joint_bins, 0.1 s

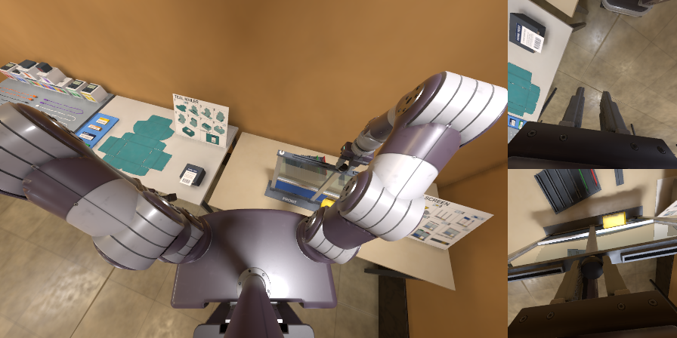R joints 33 12 29 107 0 33 167, 343 -372 1219, 0 0 -100, -34 -94 0, 35. L joints 54 -7 44 135 68 -6 -32, 171 382 1183, 3 22 -98, -100 -1 -4, 28. Torso joints 975. Base. Head 0 62. Camera 5 0 1831, 47 0 -88, 0 -100 0

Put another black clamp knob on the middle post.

128 128 128 128 127 127 107 136 128 128 128 128 128 128 128 76 128 128 128 128 128 128
